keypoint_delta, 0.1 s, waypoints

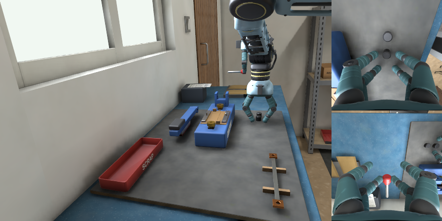R 339 172 1012, 0 100 0, -35 0 -94, 57, tips 19 -37 131, 19 37 131, -19 16 131, -19 -16 131. L 299 305 789, -2 100 -1, 94 2 -35, 35, tips 19 26 131, 19 -25 131, -19 -21 131, -19 20 131. Base. Camera 336, -3 30 95, 99 10 0

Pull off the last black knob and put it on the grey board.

R501500499501499505496499497t500500500i500499500m500483493r500516494 L491469498479500508520500493t500490497i500516495m500514495r500486495 B500500500
